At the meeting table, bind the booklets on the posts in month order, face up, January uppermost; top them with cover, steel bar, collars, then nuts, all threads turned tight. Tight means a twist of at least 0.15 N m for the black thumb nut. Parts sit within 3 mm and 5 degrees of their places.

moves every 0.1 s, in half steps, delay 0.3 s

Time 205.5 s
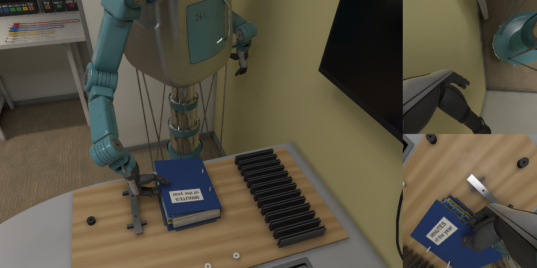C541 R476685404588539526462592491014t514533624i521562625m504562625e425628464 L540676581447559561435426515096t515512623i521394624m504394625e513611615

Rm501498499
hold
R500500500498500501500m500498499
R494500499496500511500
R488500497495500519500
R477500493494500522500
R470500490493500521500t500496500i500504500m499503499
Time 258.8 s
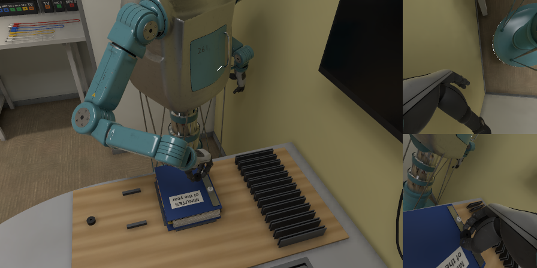C541 R503680413499600503572498569017t515530624i525561626m506563625e427639425 L540702581447559561435425515096t515512623i521394624m504394625e507634609

R509510528497490500500
R507512519
R505508509500496500500e506510508
hold
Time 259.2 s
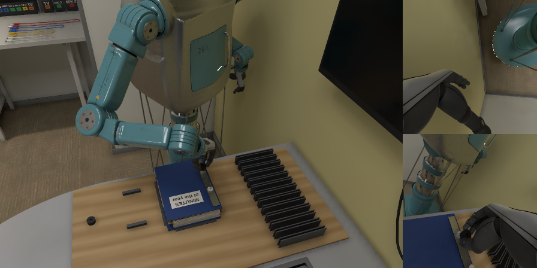C541 R506682423500600501563500578017t515530624i525561626m506563625e429641427 L540702581447559561435425515096t515512623i521394624m504394625e507634609

hold
hold
hold
hold
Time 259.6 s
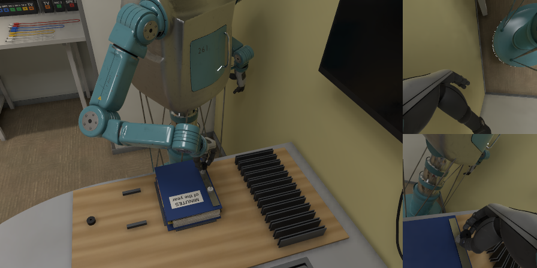C541 R507683425500600500561500579017t515530624i525561626m506563625e430643428 L540702581447559561435425515096t515512623i521394624m504394625e507634609

hold
R499502498
R497504500t502511497i498492497m500497499
R497506500
R498506501
R500508500
R500508500
R500508500
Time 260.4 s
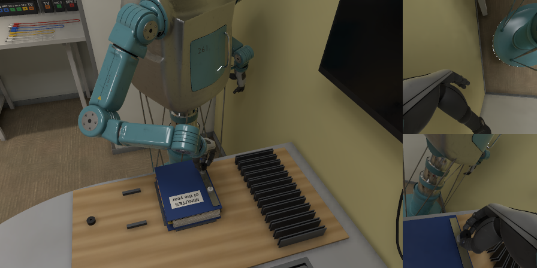C541 R507684425500600500561500580017t515529624i524561625m506563625e430643428 L540702581447559561435425515096t515512623i521394624m504394625e507634609

R500510500
R500510500
R500510500
hold
